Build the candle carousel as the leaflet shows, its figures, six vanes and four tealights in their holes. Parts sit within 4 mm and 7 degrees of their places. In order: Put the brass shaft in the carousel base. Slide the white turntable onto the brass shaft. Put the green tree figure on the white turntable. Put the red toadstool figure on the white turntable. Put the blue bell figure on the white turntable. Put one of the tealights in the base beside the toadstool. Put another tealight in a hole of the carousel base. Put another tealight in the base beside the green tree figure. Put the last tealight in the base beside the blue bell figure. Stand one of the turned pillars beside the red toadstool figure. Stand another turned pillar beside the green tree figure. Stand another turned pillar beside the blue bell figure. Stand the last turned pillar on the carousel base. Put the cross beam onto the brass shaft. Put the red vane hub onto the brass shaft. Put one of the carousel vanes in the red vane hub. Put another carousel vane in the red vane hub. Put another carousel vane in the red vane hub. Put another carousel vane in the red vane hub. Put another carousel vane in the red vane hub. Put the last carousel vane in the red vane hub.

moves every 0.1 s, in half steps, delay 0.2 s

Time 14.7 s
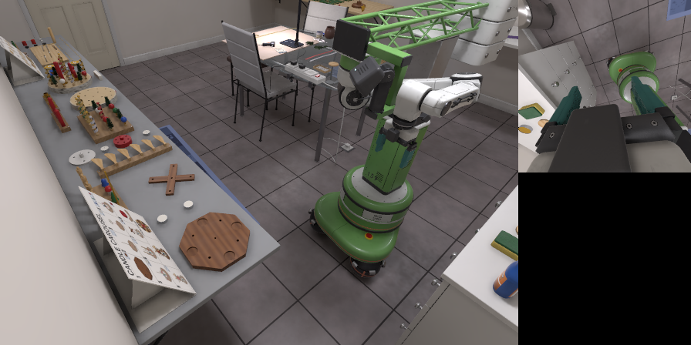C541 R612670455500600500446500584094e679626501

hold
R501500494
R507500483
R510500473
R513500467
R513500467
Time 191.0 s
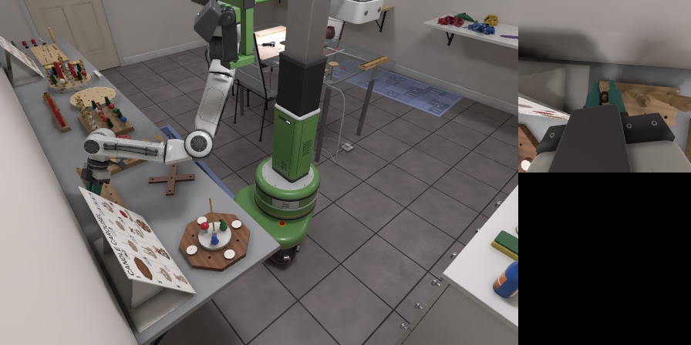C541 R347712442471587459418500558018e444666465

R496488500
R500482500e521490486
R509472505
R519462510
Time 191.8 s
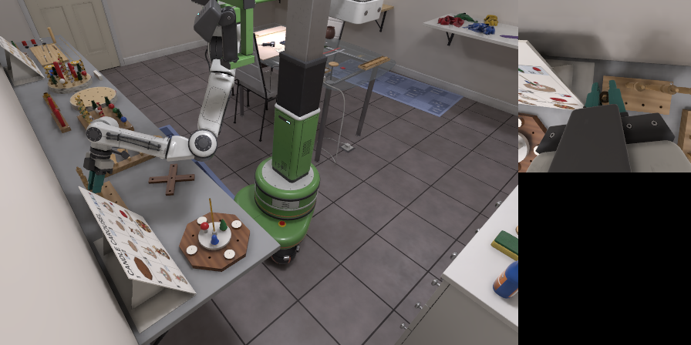C541 R353700445471587459418500558018e448664462

R603450509502502498500
R608460496
R610478478e628498512
R609494464e635498522
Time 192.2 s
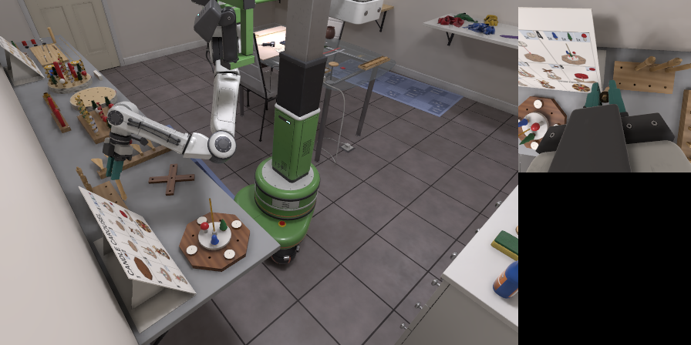C541 R374688448470587460419500559018e463664460

R608510452500502498500e636502538
R608524446e633506552
R605534442e626504561
R603540444e617502568
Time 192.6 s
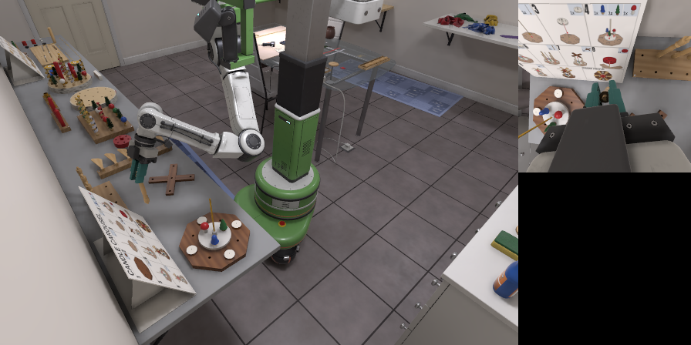C541 R394686441471587460419500559018e487664464

R602544449e607500573
R600546453e595498574
R591544462
R576540471500502500500
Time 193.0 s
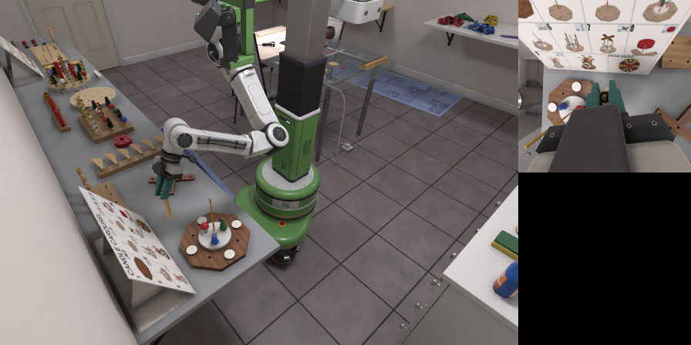C541 R417694429471587460420500560018e508665476

R553536483
R535532491
R516526497
R504520500
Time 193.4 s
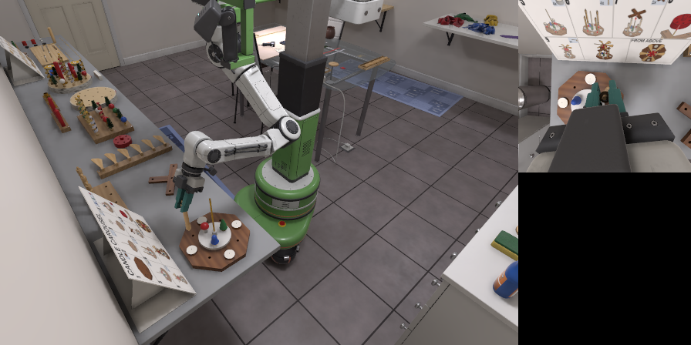C541 R435702422470587460420500560018e520665487

R496514500
R496510500
hold
hold
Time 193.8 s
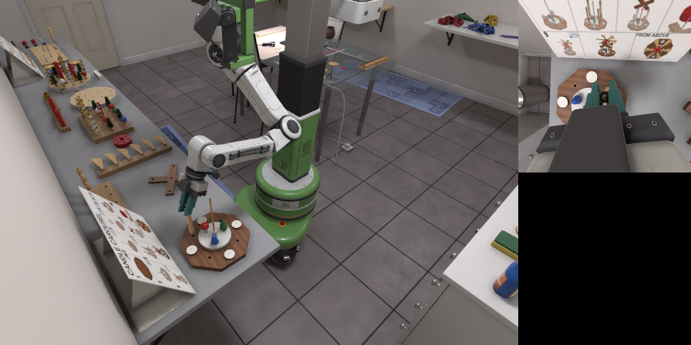C541 R437706422470587460420500560018e521666490

R496504500
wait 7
R496504500
R496506500
R496510502
R498512502
R498514500
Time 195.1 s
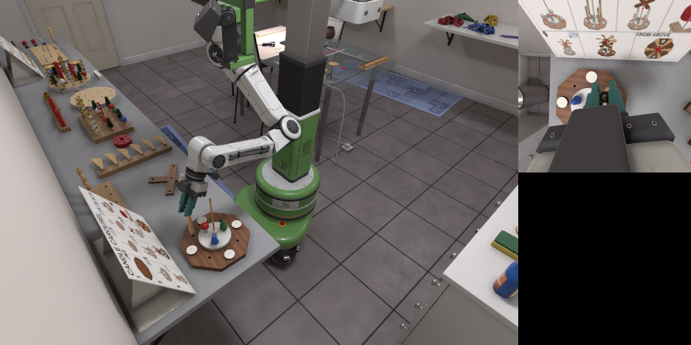C541 R436706422470587460420500560018e521667490

R498516500
R498516500
R496516500
R496516500
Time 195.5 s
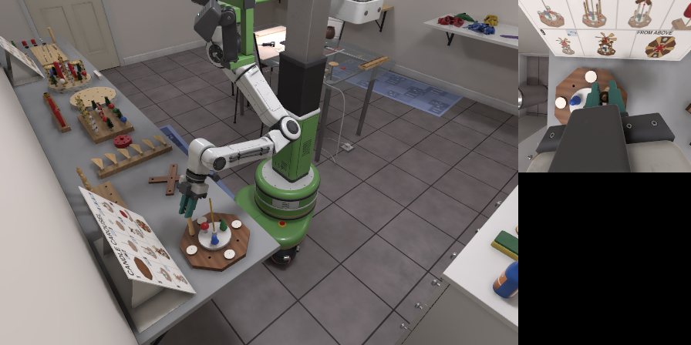C541 R437709422470587460420500560018e521668491

R496516502
R498512502
R496510500
hold
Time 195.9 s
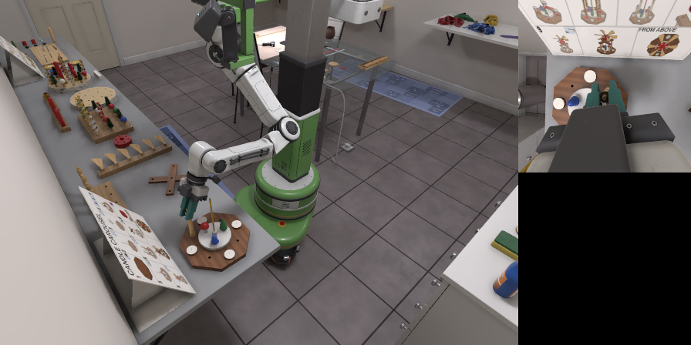C541 R437712422470587460420500560018e520669492

R496506500
hold
hold
R496506500500500500514
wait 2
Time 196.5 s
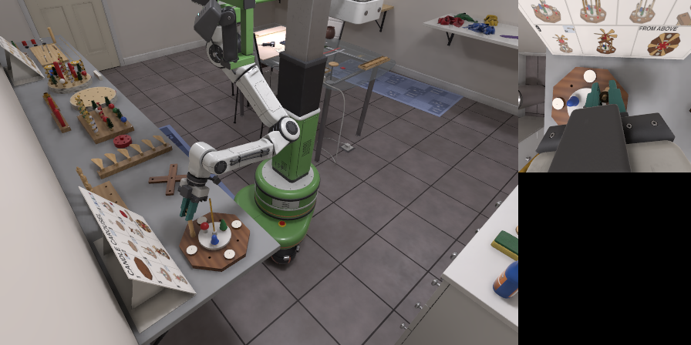C541 R437712422470587460420500560018e520669493

hold
hold
hold
R498500502
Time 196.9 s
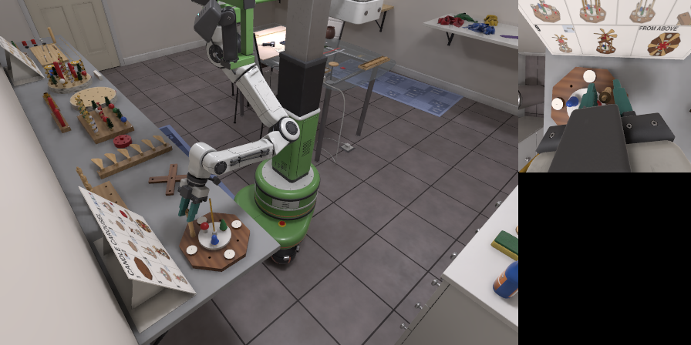C541 R437712422470587460420500560032e520669493

R501492506
R503482510
R507472513
R508464519
R504458524
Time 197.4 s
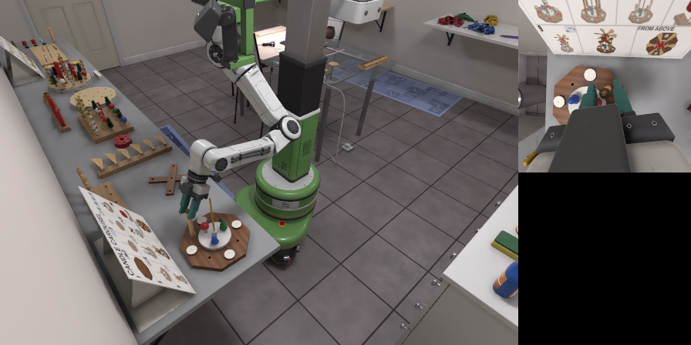C541 R438709423470587460420500560032e521668493

R488460527
R465468531
R437476536502500498506e481498470
R413484536e457502452
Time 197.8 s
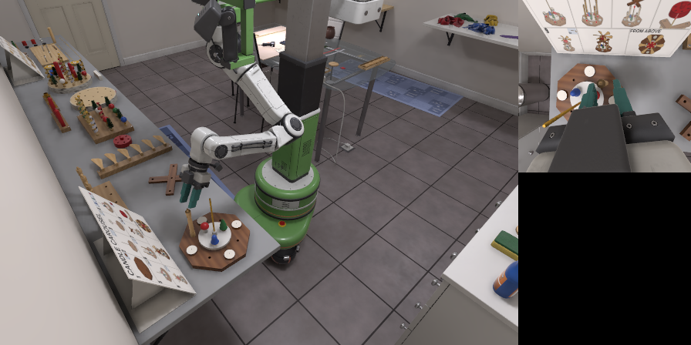C541 R438700429470587460420500560032e524666493

R393488536504500496500
R381490537507500493500
R375492534513498491500
R372494532517498488500
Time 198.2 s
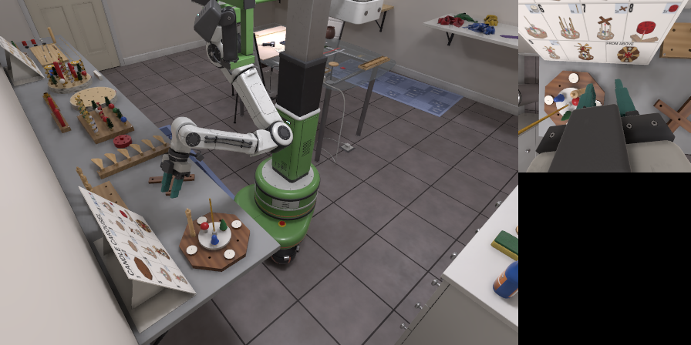C541 R419696436472588462420500560038e513667482

R372494528521498484500e373474423
R372494526522500482500e367462432
R372496524524500482500e367460448
R372498526525498484500e371444453
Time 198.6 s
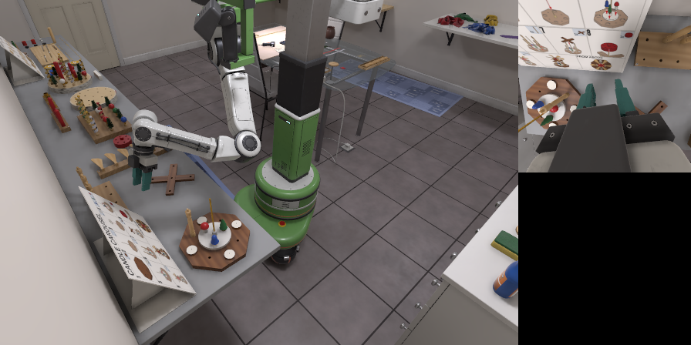C541 R393694442482595474419500559038e484666465

R372500526523498484500e377438467
R372500528521498486500e376446487
R376506531517500488500
R384510531513500493500
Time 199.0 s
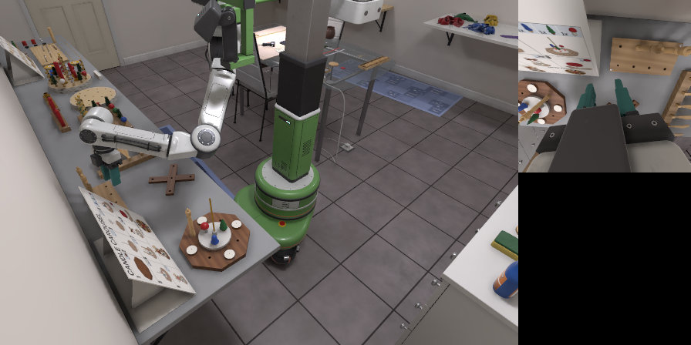C541 R370693447493599489418501558038e451654455

R400514525508500495500
R421520519
R447524513500500500500
R468524505
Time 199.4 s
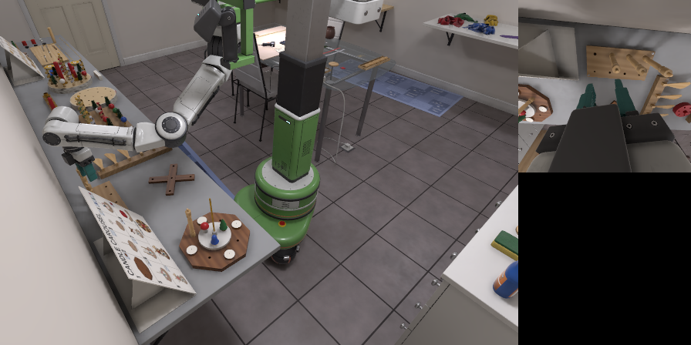C541 R344694455501600500418501557038e425646459

R484520501
R492516499
R496512498
hold
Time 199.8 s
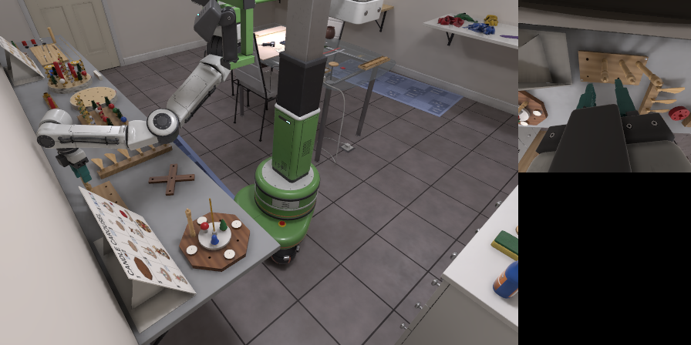C541 R339698456501600500418501557038e418645463

hold
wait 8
R494506499
hold
hold
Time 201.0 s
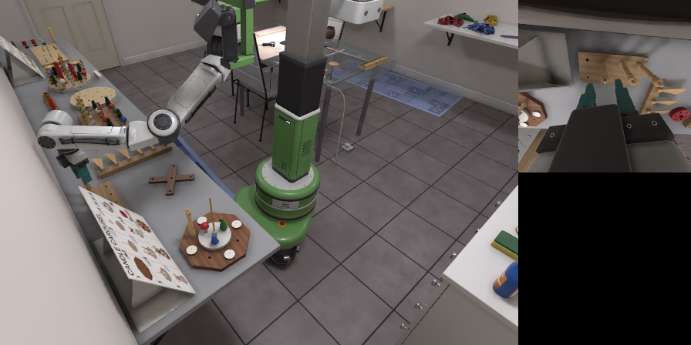C541 R339698456501600500418500557038e418646463

hold
R496510500
R496518500
R496532500500502500500
R496542500500502502500
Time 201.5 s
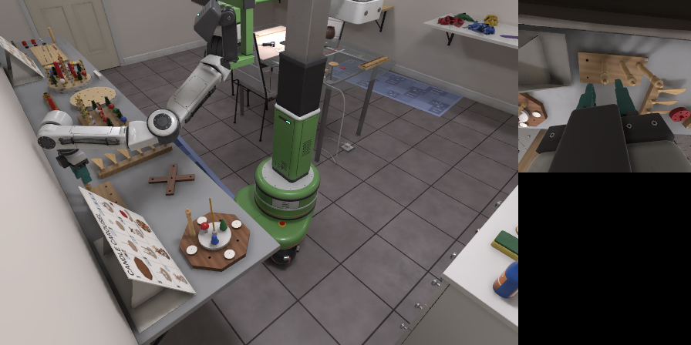C541 R339699456501600500418500557038e418646463

R496552502
R496554500
R496548500e520514496
R496538500500500500462
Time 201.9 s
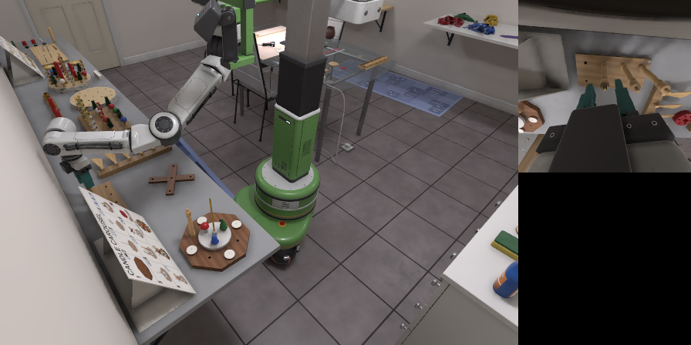C541 R339706456500600500418500558038e418649465

R496524500
R496514500
hold
hold
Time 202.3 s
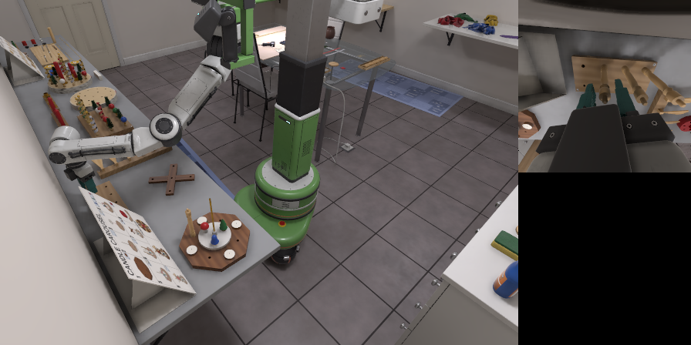C541 R339714456500600501418500558038e418651466

hold
hold
hold
hold
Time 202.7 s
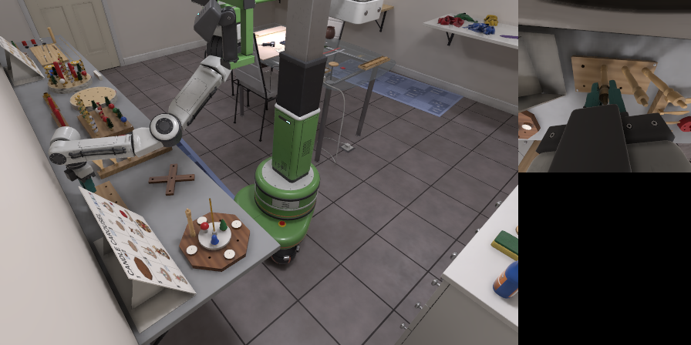C541 R339714456500600500418500558018e418651467

hold
R496502498
R496496498
R496488500
R500484500
R510478503
R525474506
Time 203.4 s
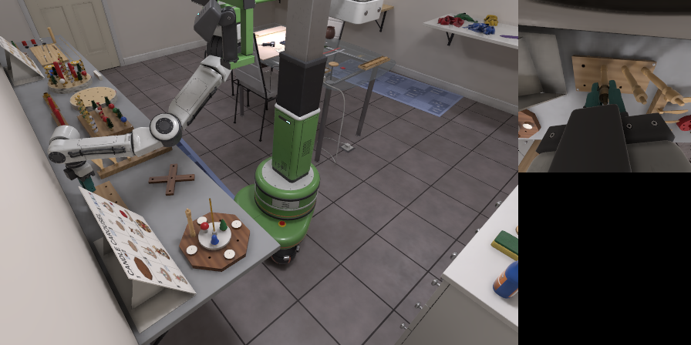C541 R339712456500600500419499558018e418651466

R551476507
R575478509
R599480509e618530469
R617484507e632528472
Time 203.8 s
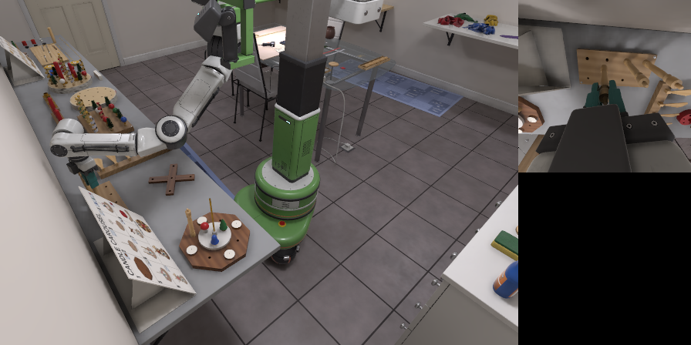C541 R345706457499600500419499558018e425652463

R627488503e643504465
R630492498e649484464
R634494492502502498500e654470470
R633498488e656474488
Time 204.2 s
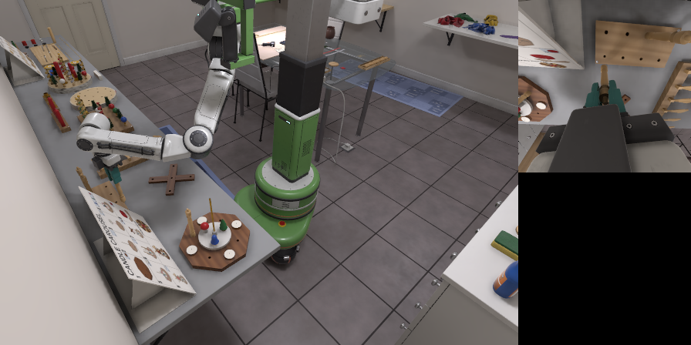C541 R369702458499600500419499558018e449657457

R631500484e653486508
R631502482e651494526
R631504478502502498500
R630506476
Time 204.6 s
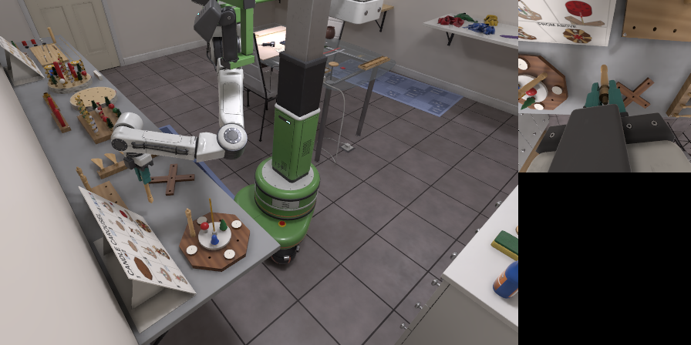C541 R397700456499600500419499559018e477652454

R630508474
R630508472
R628510472500502498500e627470573
R622512473
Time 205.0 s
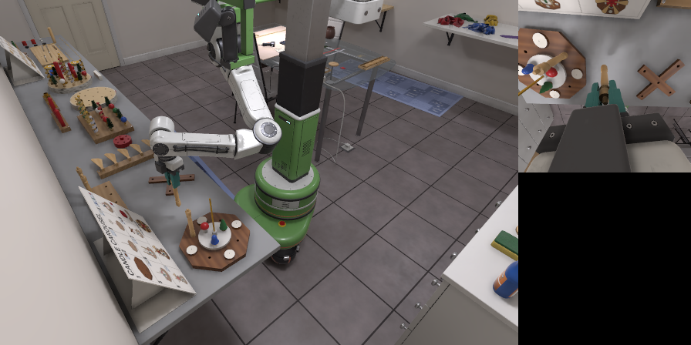C541 R426701451499600500420499559018e504652463

R608516474
R591520480
R565522486
R539522490
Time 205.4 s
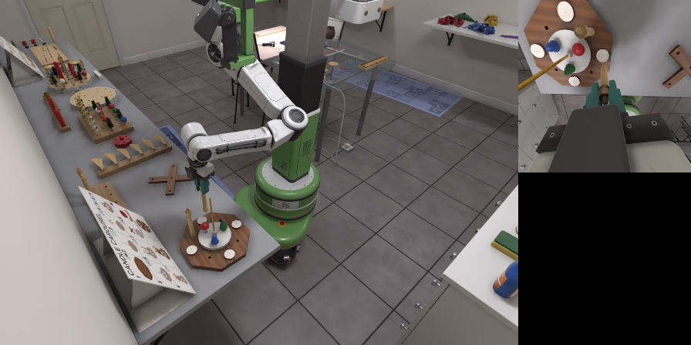C541 R452703445499600500420499560018e526647477

R518522494
R506520499
R498514500
R496510500
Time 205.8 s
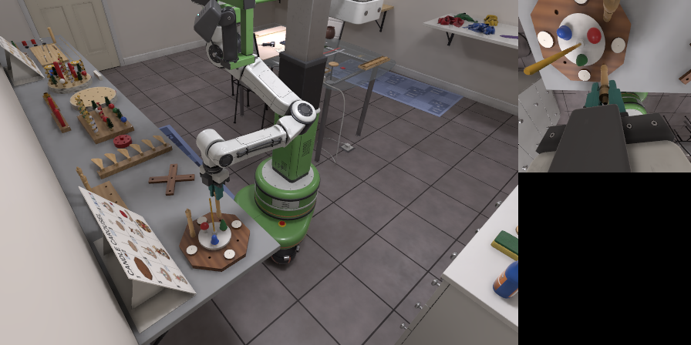C541 R462707443499600500420499560018e532647484

hold
hold
hold
hold
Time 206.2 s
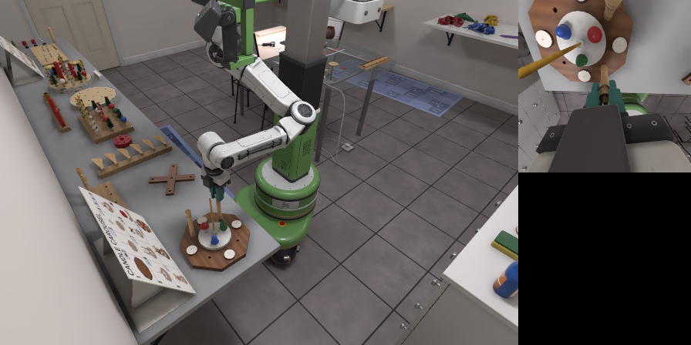C541 R462709443500600500420499560018e532648484

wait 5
R498502500
hold
hold
R496502500
hold
hold
hold
R496506502
R496510502
R496514502502500500500
R498516500
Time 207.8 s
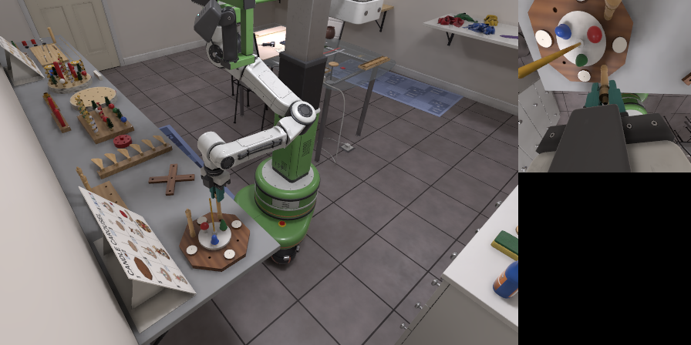C541 R462709443500600500420499560018e532648484

R498518500
R498518500
R496516500
R496514500
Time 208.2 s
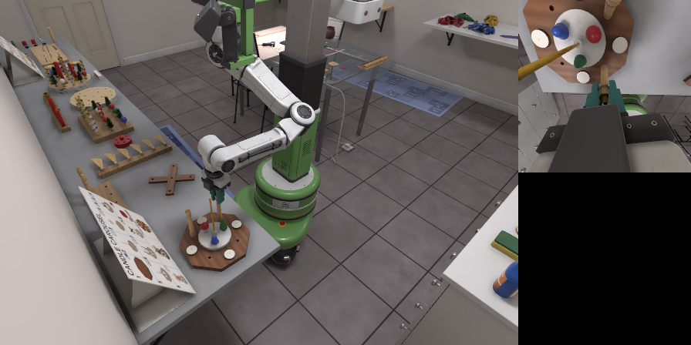C541 R462712443499600501420499560018e531649485

R496510500
hold
hold
hold
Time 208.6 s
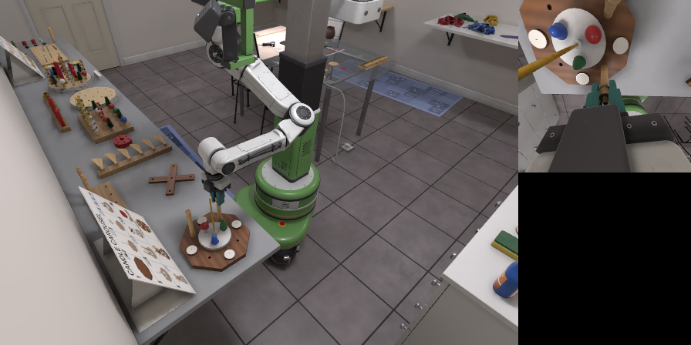C541 R462714443499600501420499560018e531650485

R496504502500500500514
hold
hold
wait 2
R498502500
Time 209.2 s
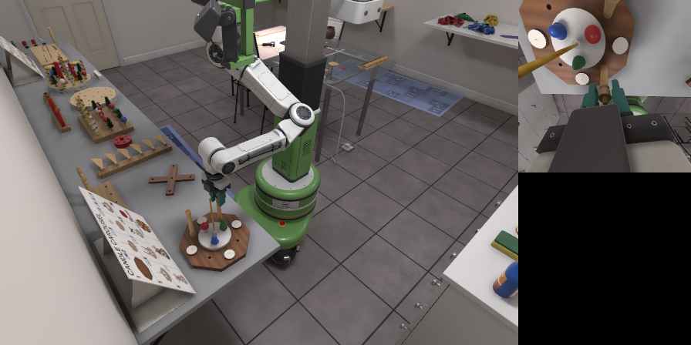C541 R462714443499600501420499560031e531650485

R498498500
R498492500
R496480500
R496468498
R494458499
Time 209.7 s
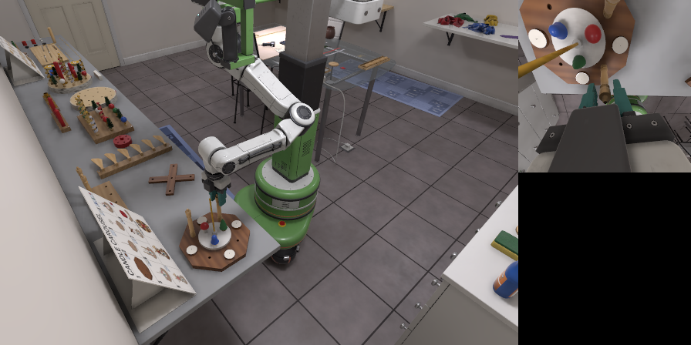C541 R462713444499600501420499560032e531650485

R488452501e511468491
R472452503500502500500
R452458504498502500500
R426466509498504500506
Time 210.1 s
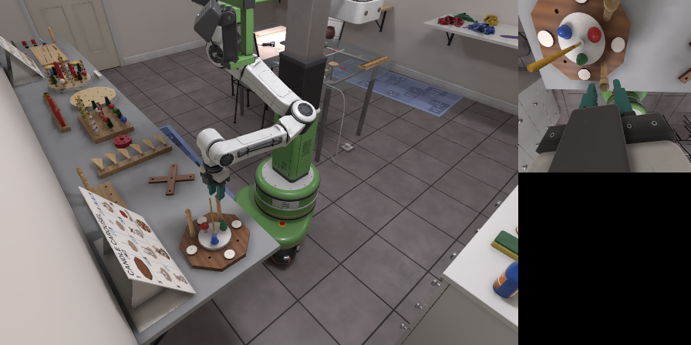C541 R462706443499600501420499560032e532646483

R405472511496504502500
R387478512494506505500
R379484515493508507500
R373488518491510507500
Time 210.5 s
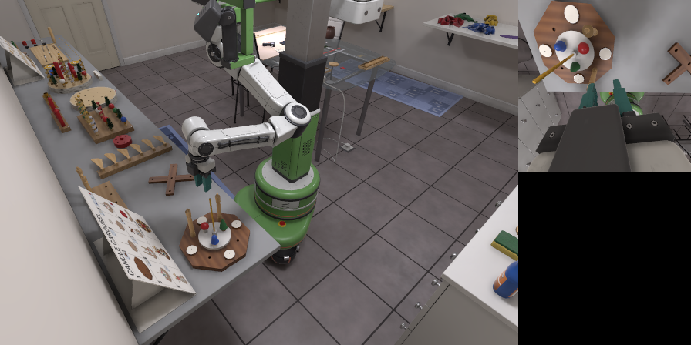C541 R448696445498600499422499562032e524644473

R371494520491512509500e426504455
R371500522491514509500e426504461
R374506526489514511500e425510471
R372510530489514511500e424514477
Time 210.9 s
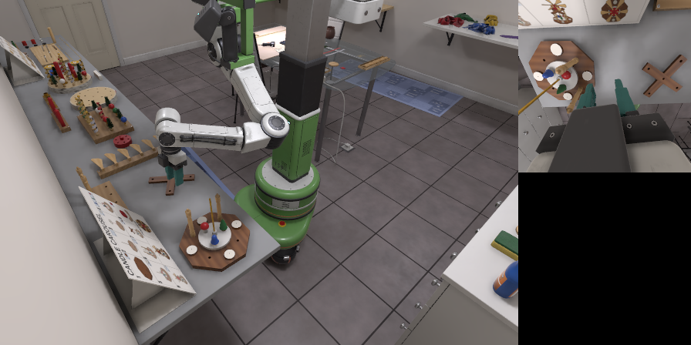C541 R422692449493600493426499567038e504646460

R374514532489512511500e422514483
R375516534491510511500e419512487
R377516533493508509500e415506490
R376512531
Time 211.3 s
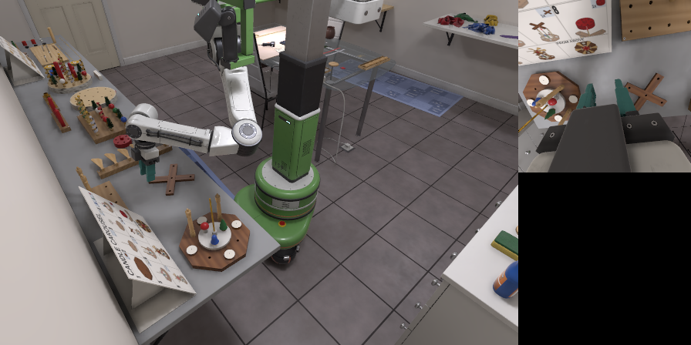C541 R399693454486598488432499574038e483649453

R376508531498502502500
R376506529
R376502527
R378500523e407478511
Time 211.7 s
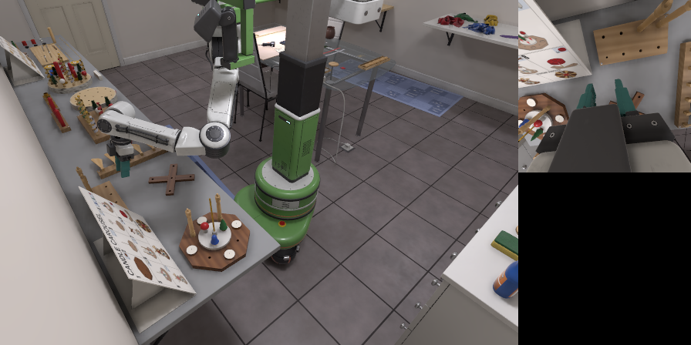C541 R373695461481597485436500577038e458650452

R383500521e413474514
R397502515
R415506510
R438510502
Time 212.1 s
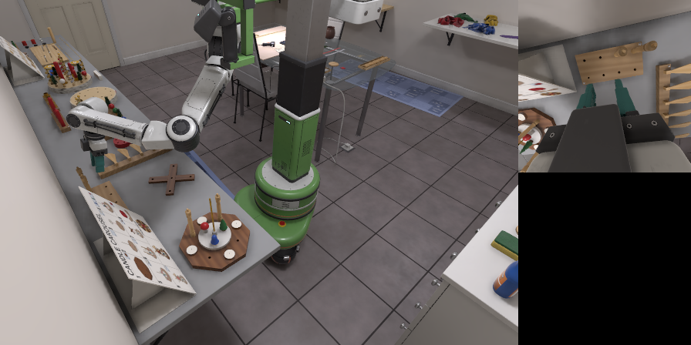C541 R348695467481597485436500577038e432646456

R462514497
R480516496
R490514497
hold
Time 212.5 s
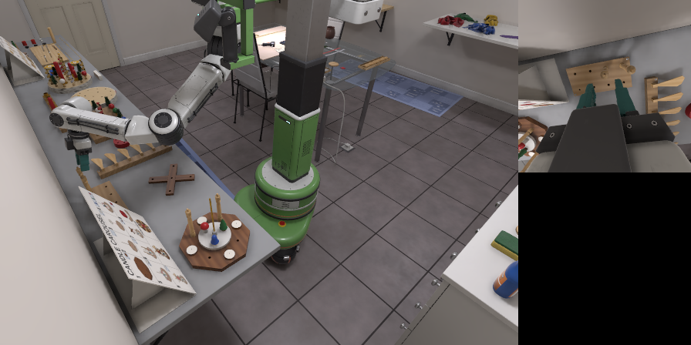C541 R332696470481597485436500577038e421644461

R498508498
R496506498
hold
hold
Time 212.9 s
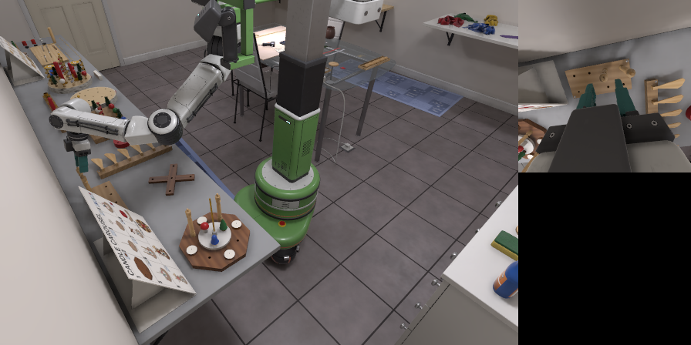C541 R331697470480597485436499577038e420645461

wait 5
R496506500
hold
hold
hold
R496510496498500500500
R493518495
R491532493
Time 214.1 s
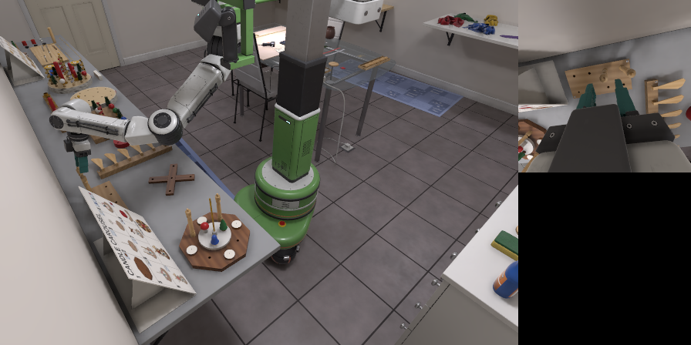C541 R331698470480597484436499577038e420645461

R489542493
R487550491
R485554491e514512499
R487546493498500500500
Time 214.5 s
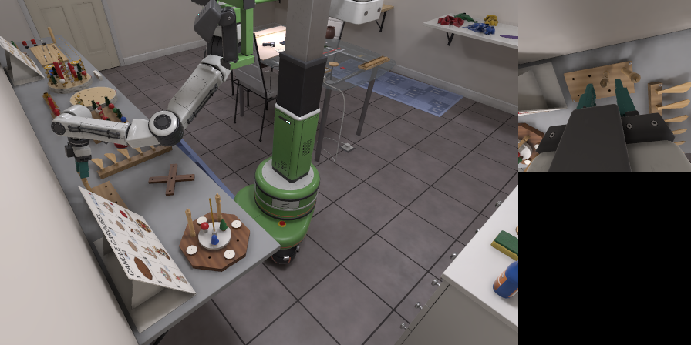C541 R330704468480597484436500577038e420647463

R489536495498500500462
R492524497
R494514497
hold
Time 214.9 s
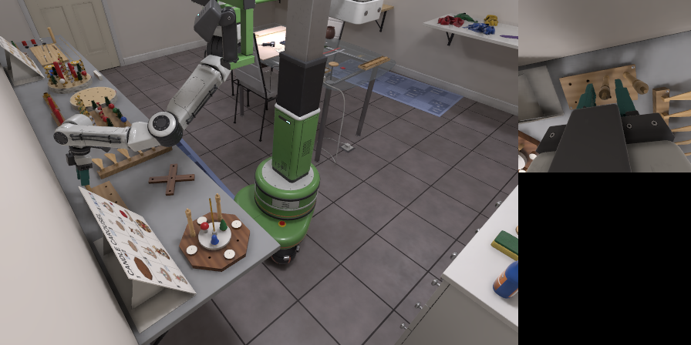C541 R328712467480597483436501577038e418649465

R496506500
hold
hold
hold
hold
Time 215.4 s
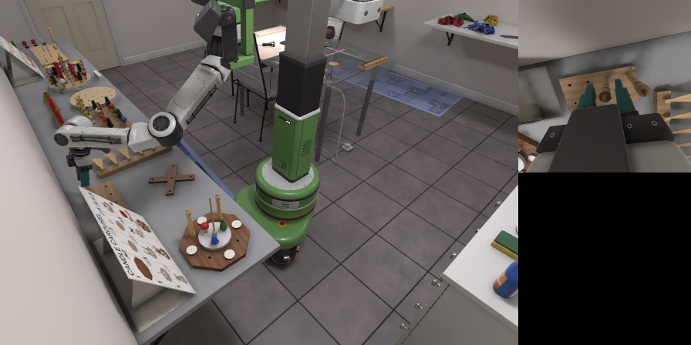C541 R328713467480597483436500577033e418650465

hold
R496500498
R496496498
R496488498
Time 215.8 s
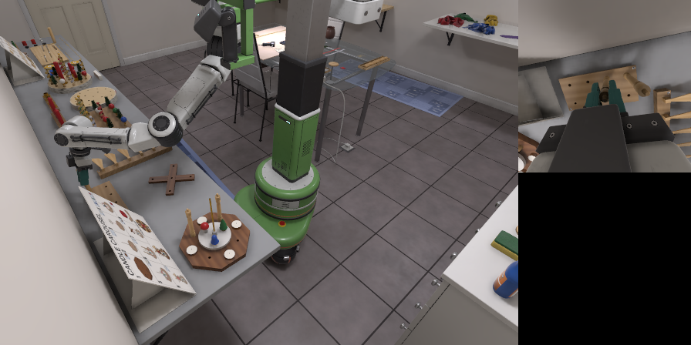C541 R328713467480597483436500577018e418650465

R500482500
R510472499
R522464496
R541456490
